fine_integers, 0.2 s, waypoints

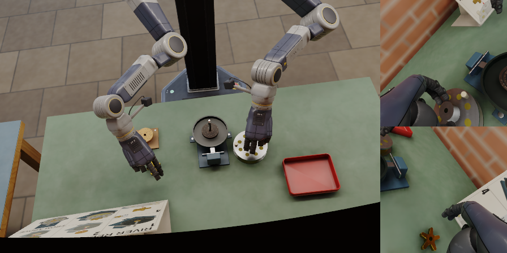R 632 -180 56, 0 0 -100, 83 55 0, 92, tips 15 -6 124, 24 99 126, 6 102 125, -10 40 66, -22 40 59. L 586 147 59, 0 0 -100, -97 26 0, 37, tips 14 -21 124, 24 -73 126, 6 -73 125, -10 -40 63, -22 -40 56. Base. Camera 1065 21 1023, -50 -6 -87, 4 99 -9
63206,-17968,5641,-14846,-27677,-38,9180,1518,-597,12416,2370,9930,12587,629,10237,12537,-977,4002,6607,-2155,3952,5936,58562,14740,5889,-19105,24917,5,3711,1449,-2114,12409,2396,-7333,12552,586,-7317,12486,-1006,-4026,6302,-2210,-3995,5589,0,0,0

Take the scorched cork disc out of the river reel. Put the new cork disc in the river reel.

60494,-18526,5790,-15883,-27094,-21,7217,1517,484,12423,2372,8896,12553,629,9033,12536,-981,3999,6559,-2168,3963,5884,58227,14041,8772,-19094,24910,4,5347,1549,-964,12409,2396,-8383,12552,586,-8414,12486,-1015,-4031,6532,-2115,-4014,5750,-1,0,1
